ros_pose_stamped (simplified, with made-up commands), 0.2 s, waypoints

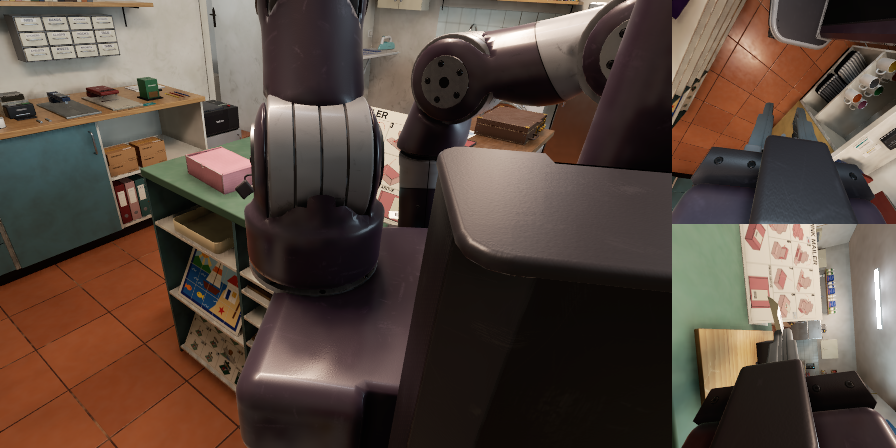R 430 61 170, 99 0 -15, 15 1 99, 0. L 292 264 131, -23 0 -97, -97 0 23, 30. Base. Camera -275 134 551, 86 9 -50, 13 -99 4
right_pose: {position: {x: 0.4302, y: 0.0608, z: 0.1701}, orientation: {x: 0.533, y: 0.538, z: 0.462, w: 0.462}}
right_gripper: {position: 0.0002}
left_pose: {position: {x: 0.2924, y: 0.2641, z: 0.1305}, orientation: {x: 0.703, y: -0.702, z: -0.085, w: 0.082}}
left_gripper: {position: 0.0298}
base: {forward: 0.0000, left: 0.0000, turn_left: 0.000}

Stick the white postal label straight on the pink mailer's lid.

right_pose: {position: {x: 0.4305, y: 0.0612, z: 0.1699}, orientation: {x: 0.532, y: 0.537, z: 0.461, w: 0.465}}
right_gripper: {position: 0.0000}
left_pose: {position: {x: 0.2927, y: 0.2641, z: 0.1304}, orientation: {x: 0.703, y: -0.702, z: -0.085, w: 0.082}}
base: {forward: 0.0148, left: 0.0743, turn_left: -0.053}
